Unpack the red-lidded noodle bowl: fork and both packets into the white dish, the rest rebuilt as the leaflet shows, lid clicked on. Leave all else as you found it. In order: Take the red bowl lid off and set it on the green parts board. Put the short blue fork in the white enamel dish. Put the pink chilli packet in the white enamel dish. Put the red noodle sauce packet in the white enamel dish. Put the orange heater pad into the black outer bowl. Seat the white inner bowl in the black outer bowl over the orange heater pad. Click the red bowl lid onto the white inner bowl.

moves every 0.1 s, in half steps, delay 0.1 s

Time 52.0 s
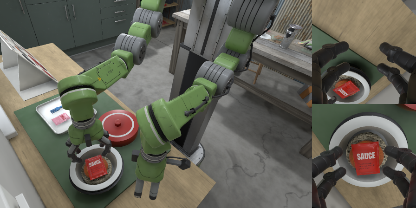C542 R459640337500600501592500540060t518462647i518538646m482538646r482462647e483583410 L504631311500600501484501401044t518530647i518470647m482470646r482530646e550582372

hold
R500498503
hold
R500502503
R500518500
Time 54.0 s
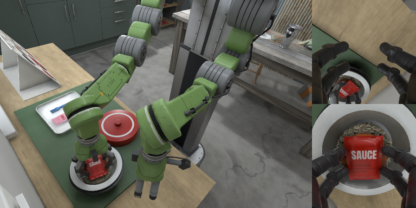C542 R461652333501600500589499546049t518468647i518533646m482533647r482467647e484583407 L504631311499600501484501401044t518530647i518470647m482470646r482530646e550582372

Rt500505498i500492498m500492498r500508498
R500498503i500492499
R500492503t500506499i500492499m500492499r500508499
R500486506t500505500i500493499m500492499r500508499
R502476504t500505500i500492499m500492499r500510499
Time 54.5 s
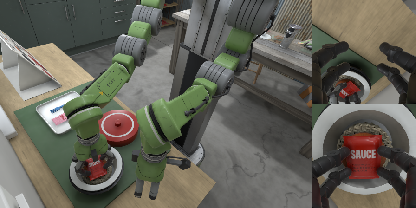C542 R461651333501600500589499546038t518473645i518527646m482527645r482471646e484582407 L504631311500600501484501401044t518530647i518470647m482470646r482530646e550582372

R500470503t500505499i500491498m500491498r500511497
R500464503t500506499i500490498m500490498r500512497
R500464506
R500474503
hold
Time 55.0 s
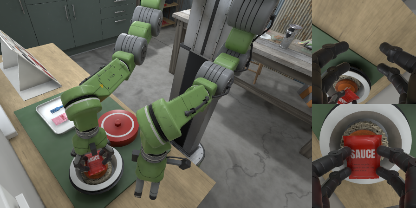C542 R461643333501600499589500546035t518475646i518527646m482527646r482471647e484582407 L504631311499600501484501401044t518530647i518470647m482470646r482530646e550582372

hold
hold
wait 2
R500498506
hold
hold
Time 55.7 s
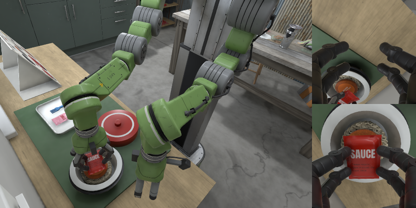C542 R461643333501600500589499546035t518475646i518527646m482527646r482471647e484581407 L504631311499600501484501401044t518530647i518470647m482470646r482530646e550582372

hold
R491496524500508500500
R479494546500518500500
R467494573500530500500
R459490587500538500500
R452492600501544499500
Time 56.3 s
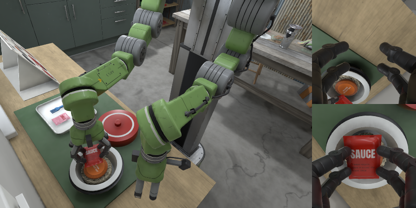C542 R457642341500600499594500535035t518475646i518526646m482527646r482471647e483587414 L504631311499600501484501401044t518530647i518470647m482470646r482530646e550582372

R450494605503546500500
R450500605503546500500
R450502605503544500500
R450508605503544500500
R450514605503546500500
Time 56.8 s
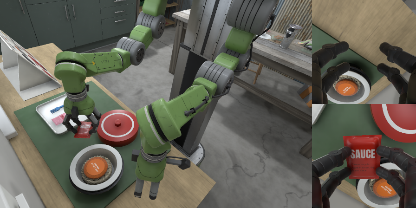C542 R444641367500600499600500496035t518475646i518526646m482527646r482471647e481597433 L504631311500600501484501401044t518530647i518470647m482470646r482530646e550582372

R450518605501546499500
R449520603501546499500
R449520603503544500500
R450518602503546500500
R455520597503548500500
